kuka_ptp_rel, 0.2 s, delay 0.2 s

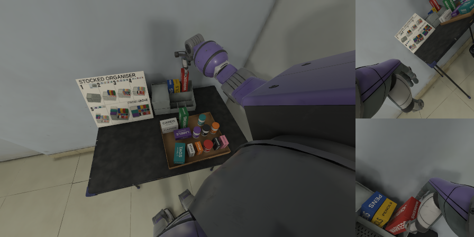R joints 55 41 -25 59 31 -63 25, 595 -460 980, 1 0 -100, 90 -44 1, 34, tips 15 13 124, 15 79 125, 6 45 63, -10 42 56. L joints -32 20 52 104 90 -68 -86, 176 455 881, 27 3 -96, -81 54 -21, 40, tips 15 -19 124, 24 -74 125, 6 -75 125, -10 -40 66. Torso joints 532. Base. Head -35 55. Camera 72 -41 1417, 47 -33 -82, -57 -82 0

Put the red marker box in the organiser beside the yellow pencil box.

R: PTP_REL {A1 -0.05, A2 -0.29, A3 -0.06, A4 -0.70, A5 -0.12, A6 0.63, A7 -0.14}
R: GRIP(18.5)
L: GRIP(40.1)
